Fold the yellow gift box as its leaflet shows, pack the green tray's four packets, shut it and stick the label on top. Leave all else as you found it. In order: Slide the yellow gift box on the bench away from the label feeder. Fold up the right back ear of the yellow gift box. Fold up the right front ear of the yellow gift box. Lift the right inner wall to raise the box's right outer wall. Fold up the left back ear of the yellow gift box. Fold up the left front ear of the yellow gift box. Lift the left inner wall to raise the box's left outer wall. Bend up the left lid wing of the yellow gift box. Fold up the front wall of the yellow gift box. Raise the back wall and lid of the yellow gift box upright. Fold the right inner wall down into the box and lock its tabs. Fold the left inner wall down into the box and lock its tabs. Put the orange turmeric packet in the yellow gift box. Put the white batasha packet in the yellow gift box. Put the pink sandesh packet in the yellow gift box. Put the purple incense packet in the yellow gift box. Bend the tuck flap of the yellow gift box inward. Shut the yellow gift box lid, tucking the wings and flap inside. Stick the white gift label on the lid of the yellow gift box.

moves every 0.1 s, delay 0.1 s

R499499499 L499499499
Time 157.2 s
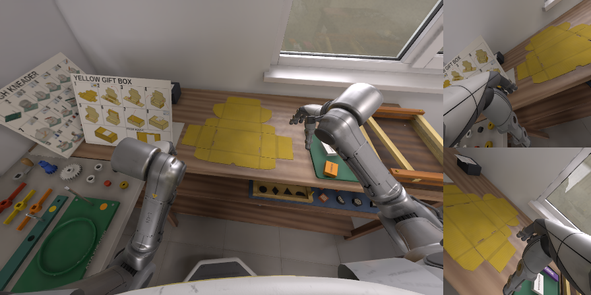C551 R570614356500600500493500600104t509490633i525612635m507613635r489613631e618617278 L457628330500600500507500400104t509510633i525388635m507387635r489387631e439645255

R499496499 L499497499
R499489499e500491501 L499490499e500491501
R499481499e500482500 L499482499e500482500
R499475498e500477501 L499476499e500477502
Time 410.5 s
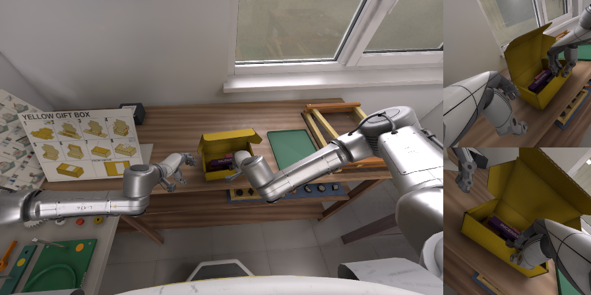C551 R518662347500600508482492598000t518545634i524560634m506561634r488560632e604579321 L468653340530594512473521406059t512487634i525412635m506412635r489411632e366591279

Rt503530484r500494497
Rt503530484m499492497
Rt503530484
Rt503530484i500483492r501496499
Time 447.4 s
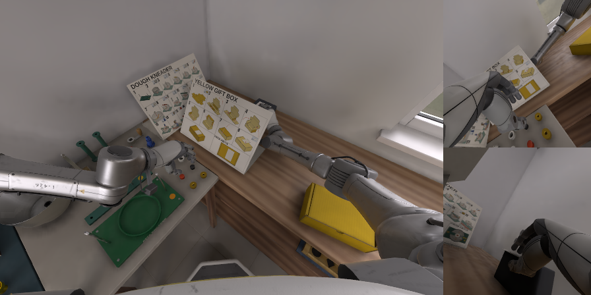C551 R549657433465549580497414551021t515531635i525567636m506569636r488569631e591612307 L469628332517597519436526427040t514478634i525422636m506421635r489421631e362561287

Ri500495500m500495500r500495500
Rt501505500i500495500m500495500r500495500
Rt501505500i500494500m500499500r500499500
Rt501505500i500494500
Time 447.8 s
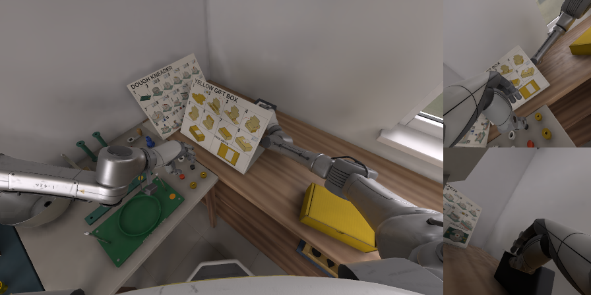C551 R549657433465549580497414551009t516537634i525561636m507564636r488565632e591612307 L469628332517597519436526427040t514478634i525422636m506421635r489421631e362561287

Rt501505500i500497500m500500499
Rt501505500i500500499
Rt500503500
Rt501512495i498488496m500495498r500497499
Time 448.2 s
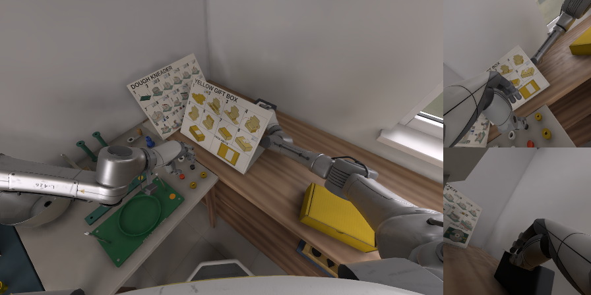C551 R549657433465549580497414551004t517542635i525560636m507565635r488565632e591612307 L469628332517597519436526427040t514478634i525422636m506421635r489421631e362561288

Rt503525489i496480493m499491497r500495498
Rt504533482i494475489m499488495r500494498
R500499499t504532483
R500499499t503531483
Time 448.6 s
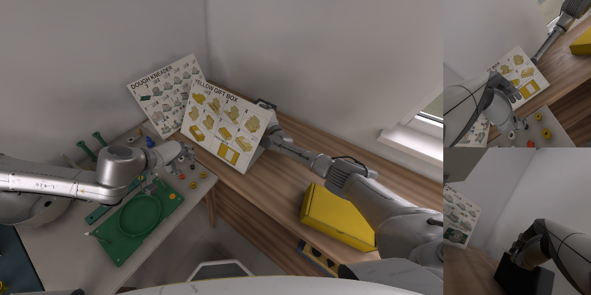C551 R549656433465548580498414551000t518545633i526558636m506562635r488562630e591612308 L469628332517597519436526427040t514478634i525422636m506421635r489421631e362561288

R499498498t503530484
R499499498t503529485r500496499
R500499498t503529485
R500499498t503529485
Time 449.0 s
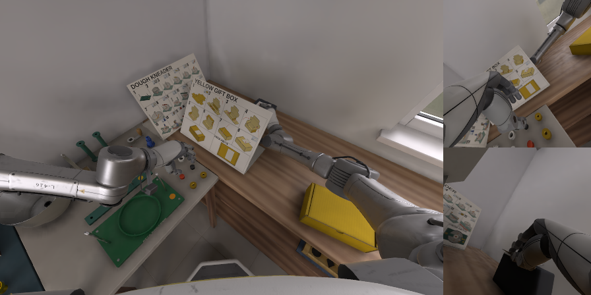C551 R549655433465548580497414551000t518547633i527557636m506561634r488562631e591612307 L469628332517597519436526427040t514478634i525422636m506421635r489421631e362561288

Rt502529485i493477489
R499499498t502529485r500495498
R499497496t502529485
R498495495t502529485i494477488
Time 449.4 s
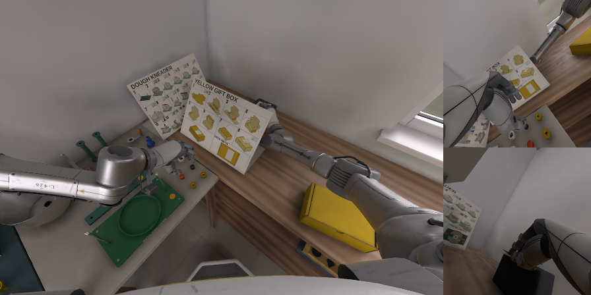C551 R549655433465549580497414551000t518547633i526557636m506560634r488562631e592612307 L469628332517597519436526427040t514478634i525422636m506421635r489421631e362561287

R498494494t502528485r501497499
R497493494t502528486
Rt501525488i495479489m500494497
Rt500517492i496482492m500496498r500499500
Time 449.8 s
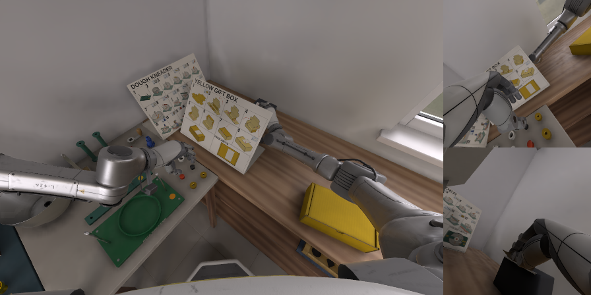C551 R547653431465549580497414551000t518547632i525557636m506560634r489561630e595612305 L469628332517597519436526427040t514478634i525422636m506421635r489421631e362561287

Rt500517493
Rt499517493
R501498498t499517493r500499500
R502493497t498517492
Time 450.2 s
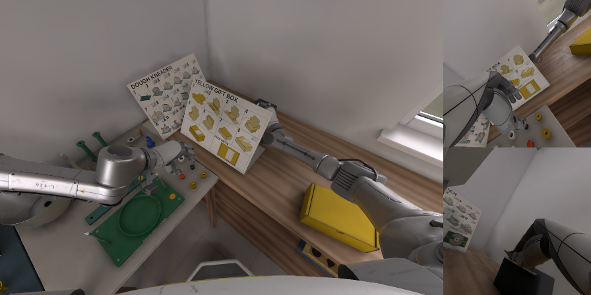C551 R548653431465549580497414551000t518547633i518557636m506559634r489560630e595612305 L469628332517597519436526427040t514478634i525422636m506421635r489421631e362561288

R503487496499499500500t498518492
R503482495499498500500t497517492r500499500e515491500
R504478493499497500500t496517492i503481491
R509473490499496500500t496519491i503480490m500497498r500499500
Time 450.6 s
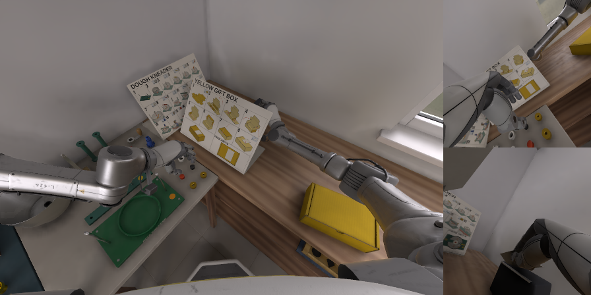C551 R548647430464550579496415552000t518547633i518557636m506559633r489559630e600610303 L469628332517597519436526427040t514478634i525422636m506421635r489421631e362561287

R514470485499496500500t496519491i501480491m500496498r500498500
R518472481498496500500t496523490m500495498r500497499
R521476479498496500500t497526488i497479490m500493497r500496498
R523479478499497500500t497527486i496478489m500493496r500496498
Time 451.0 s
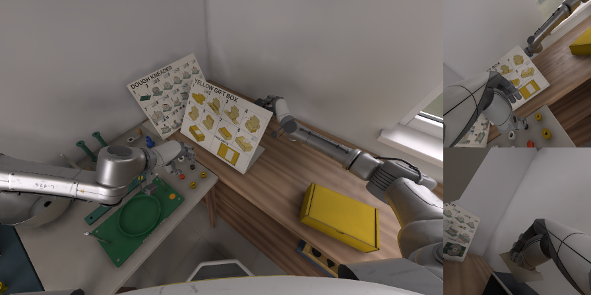C551 R555636423460552575493416554000t518547633i524556636m506559634r489558631e614604299 L469628332517597519436526427040t514478634i525422636m506421635r489421631e362561287

R523482476499498500500t497528486m499492496
R522484474499498500500t497527486r500498499
R522486473t497527487
R522488472t497527487
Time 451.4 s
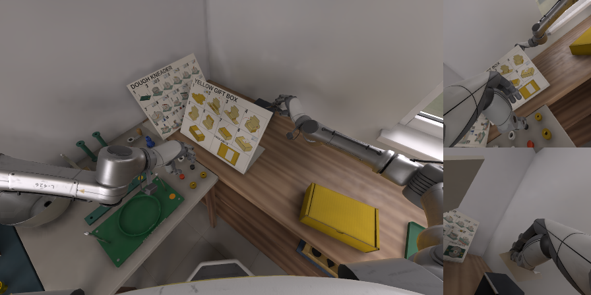C551 R565629413458553573491417555000t518547633i525556636m505559634r489557630e627595291 L469628332517597519436526427040t514478634i525422636m506421635r489421631e361561287

R522489472t496527486
R522490472t496527486
R522491471t496527486m500492495
R521491471t496527486
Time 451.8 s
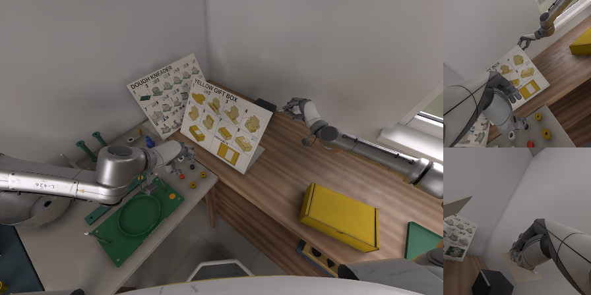C551 R574625401458553573492417555000t518547633i525556636m505559634r489557630e637589280 L469628332517597519436526427040t514478634i525422636m506421635r489421631e361561288

R519491473t496527487
R512494484t496526487
Rt495526487
R499499500t495523489i495480491r500499500
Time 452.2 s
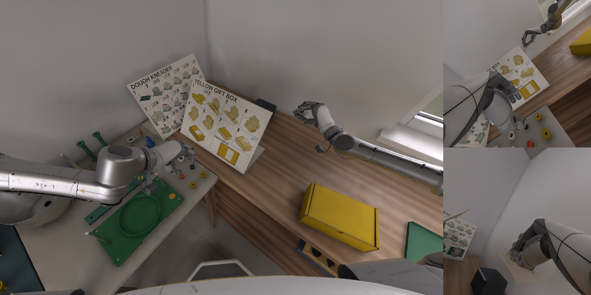C551 R581622392458553573491417555000t518547633i525556636m505559634r489557630e644583271 L469628332517597519436526427040t514478634i525422636m506421635r489421631e361561288

Rt493516493i496484493m501494497r499500500
Rt493516493
Rt493517493r500499500 B500500493
Rt493517493i499483492 B499499480
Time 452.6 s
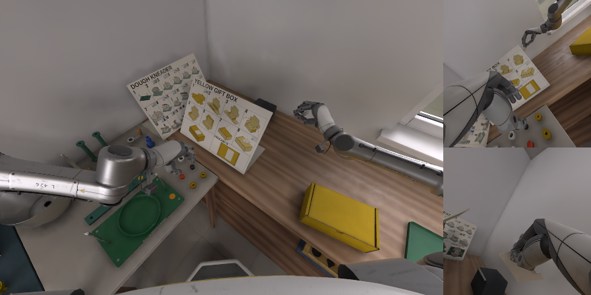C551 R581622392458553573491417555000t518546633i522557636m507558633r488557630e644584270 L469628332517597519436526427040t514478634i525422636m506421635r489421631e361561287

Rt493517492i499482492 B499498466
Rt493518492i497485493m499495497 B499498454
Rt493520492i494493497r500498499 B499498444
Rt493520492 B498497436
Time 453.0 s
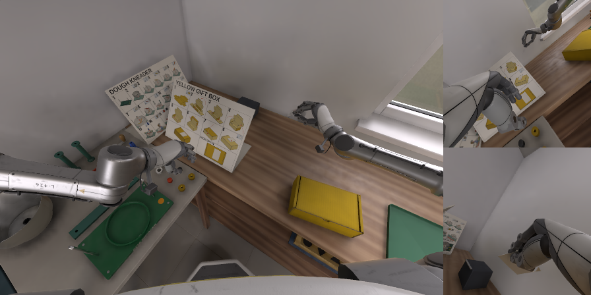C551 R581622392458553573491417555000t518544633i527553635m507558633r489558630e643584273 L469628332517597519436526427040t514478634i525422636m506421635r489421631e360561285

Rt493520492i496489496 B498497430
Rt493519492i496486494 B498497426
Rt493518492 B498497427
Rt493519492 B498497430
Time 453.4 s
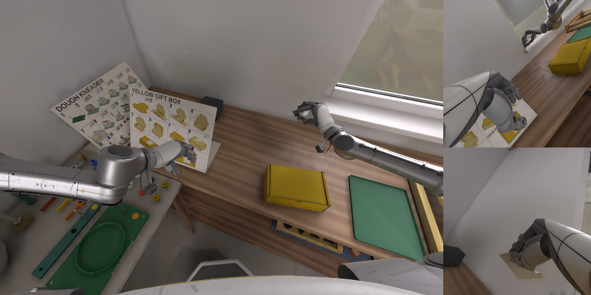C551 R581622392458553573491417555000t518545633i525555636m506558633r489557630e642583274 L469628332517597519436526427040t514478634i525422636m506421635r489421631e359561284

Rt493519492i497486494 B498497436
Rt493519492 B498498444
Rt493519492 B499498455
Rt493519492m500494497 B499499467
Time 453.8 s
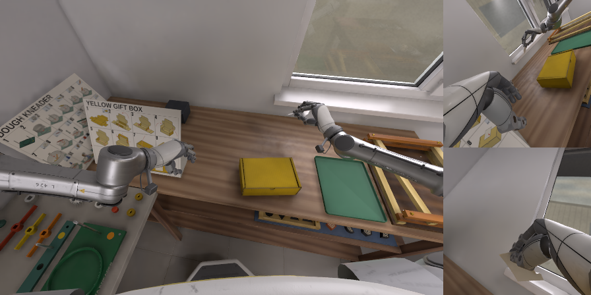C551 R581623392457553573492417555000t518545633i525556636m506558633r489557630e642584273 L469628332517597519436525427040t514478634i525422636m506421635r489421631e360561285

Rt493519492 B500499481
Rt493519492
Rt493519492
Rt493519492
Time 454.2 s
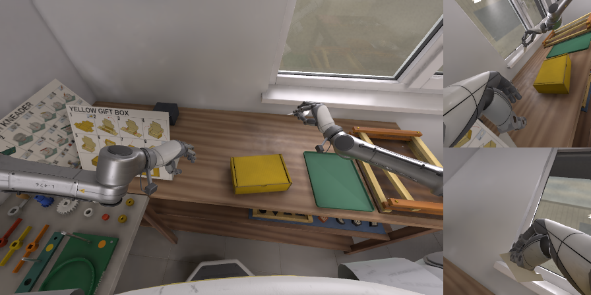C551 R581622392458553573492417555000t518545633i525556636m507558633r489557630e643584270 L469628332517597519436525427040t514478634i525422636m506421635r489421631e361561288

Rt493519492
Rt493519492
R500499498t493519492
Rt493519492
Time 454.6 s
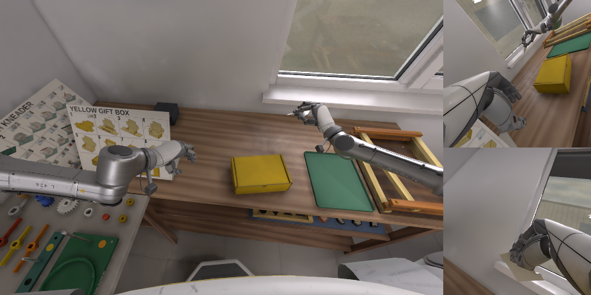C551 R581623392458553573492417555000t518545633i525556636m507558633r489557630e644584270 L469628332517597519436526427040t514478634i525422636m506421635r489421631e361561288

Rt493519492
Rt493519492
Rt493519492
R496499494500498502500t493519492 L506501500499503500500t501497500i500504500m500503500r500503500
R488500482498493506500t493519492 L523506505498509502500t501494500i500506500m500505500r500505500
R482501472497489509500t493519492 L537510509496514503500i500506500m500505500r500505500
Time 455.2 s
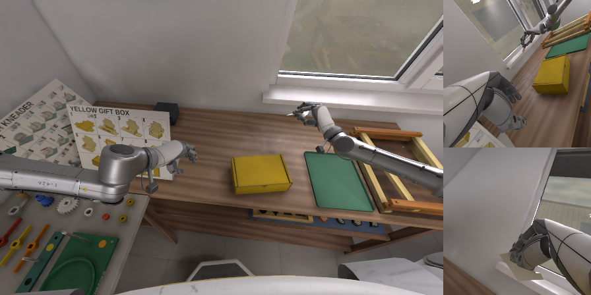C551 R580622390454553572492417556000t518545633i525556636m507558633r489557630e644584270 L472629333517597518434525429036t514476634i525424636m506423635r489423631e362561289

R480502468496488510500t493520491i497485493m499493496 L543512510496516503500t501495500m500505500r500505500e538492544
R478502468496488510500t494524489i496483492m499492496 L543511510496517503500t500498500i500503500m500501500
R477501468497487511500t495527487i496482491m499491495r500498499 L542510510496517503500t501488497i500508498m500503499
R477501468497487511500t495529486i494485493 L541510510496516503500t500499500i500500499m500501500
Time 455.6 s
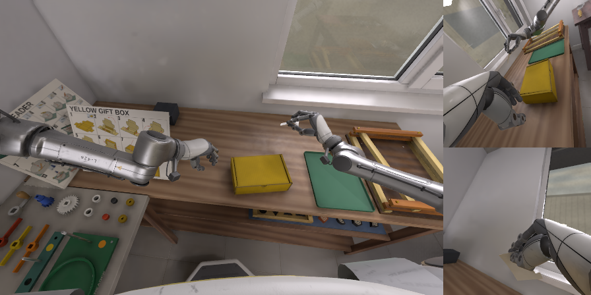C551 R570623377435548559494420559000t518545633i529554635m506558633r489557630e645587263 L490635337515599508417517447025t515470634i525430636m506428635r489429631e377558306

R477502467497487511500t495529485 L542511509496516503500
R477502468497487511500t495529486i495482491 L542511509496516503500i500496501
R478503468497488510500t495529486i493485493 L541511510496516503500
R479506468497489509500t495529486i493484492 L537510509496515503500
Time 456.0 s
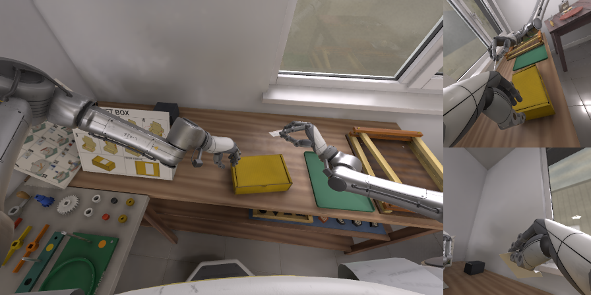C551 R559624362419539543495422562000t518545633i526555636m506558633r489556629e645586262 L509640341510599498406509468024t515469634i525429635m506429635r489429631e400550322

R480510468497491507500t495528486i494483492e497505503 L530507506497512502500
R481513469498493505500t495529486i492486494e497508500 L522506504498509502500
R483515471t495528486i493484492e496512496 L514508503499507501500
R487516476500499501500t494524488i495482491m500492495r501500500e496512494 L508511502499505501500
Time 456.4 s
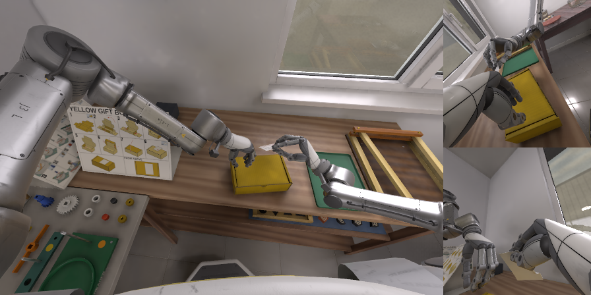C551 R550629348411532532495424564000t518546633i527555636m506558633r489556629e644588261 L521644344506599491401504485024t515470634i525429635m506429635r489429631e424541329

R491512483t493520492i494487495m500493496 L501513501499503501500
R495507490t494519492i494489495r500501500 L496515500500502500500
R497503495t494519492i495488495 L492517499
R498500498t494519492i496487494m500494496 L490516499
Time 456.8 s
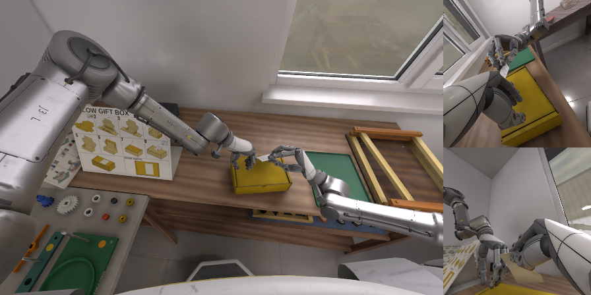C551 R547634342411532532496424564000t518545633i525555636m506558633r489557629e643592258 L521651344505599490401504490024t515470634i525429635m506429635r489429631e431543330

Rt494519492i496486494 L491513498
Rt494519492 L494509498
Rt494519492
Rt494519492i498484493
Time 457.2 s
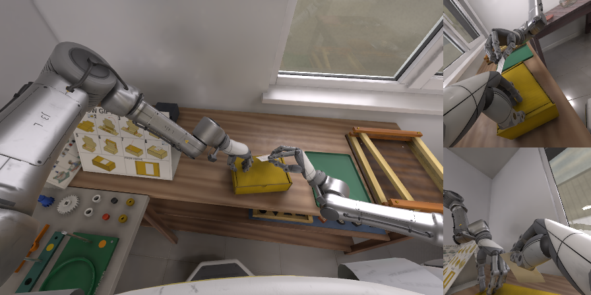C551 R548634342411532532495423564000t518545633i523556636m506557632r489557629e643592259 L519655345505599490401504489020t516466633i525429635m506429635r489429631e429548330

Rt494519492r500501501 L499506498t499505502
Rt494519492i497485493 Lt499506502
Rt494519492i496488495m500494497r500499500
Rt494519492r500498499 Lt499507502
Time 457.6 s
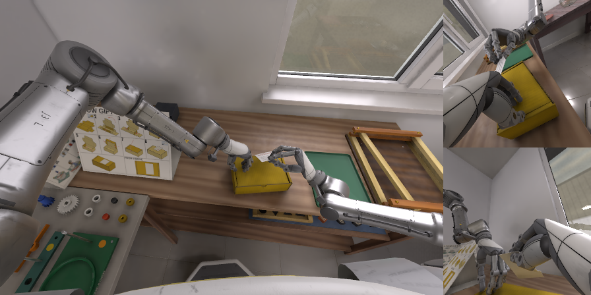C551 R548634343411532532496424564000t518545633i525555636m506558633r489558630e643592259 L519655345504599490401503489020t516466633i525429635m506429635r489429631e429547330

Rt494519492i497486494 Lt498508502
R500500500t494519492i496487494 Lt498509502
Rt494519492
Rt494519492i497486494 Lt498510502
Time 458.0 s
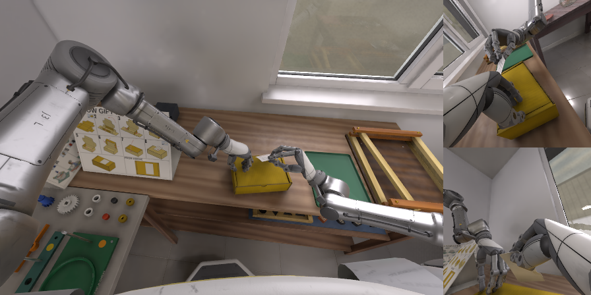C551 R548635343411532532496424564000t518545633i524555636m506558633r489558630e643592259 L519655345504599490401503489021t516466633i525429635m506429635r489429631e429547330

Rt494519492
Rt494519492 Lt498511502
R498504500501499501500t494519492 L498506498
R498511502502499503500t494519492 L498504498t498511502
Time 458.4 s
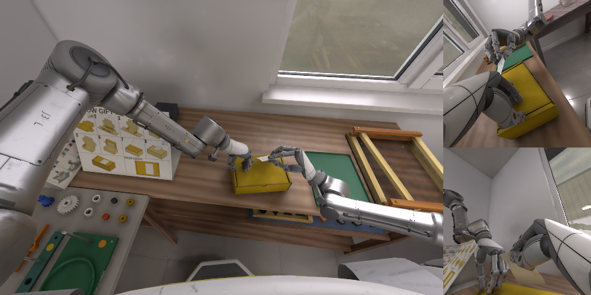C551 R548635343411532532496423564000t518545633i524556636m506557632r489557630e643592259 L519655345504599490401503489022t516467634i525429635m506429635r489429631e429547330

R498513502502499503500t494519492 Lt498512502
R498511500502499501500t494519492
R498510497503499499500t494519492 Lt498512502
R498510494503499497500t494519492
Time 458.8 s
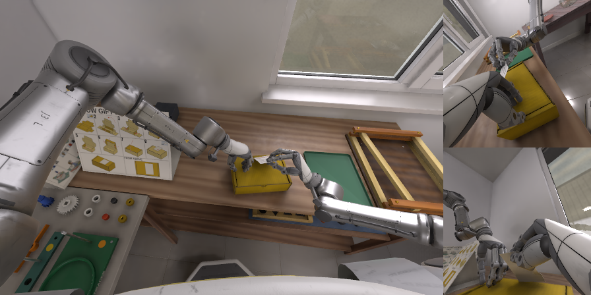C551 R547640343409528531497421562000t518545633i524556636m506557632r489557630e640597261 L519654345504599490401503490022t516468634i525429635m506429635r489429631e429547330

R499512492503498494500t494519492 Lt498513502
R499514490504497491500t494519492 L497504498
R499515491504496489500t494519492
R498516492503495488500t494519492 Lt498513502
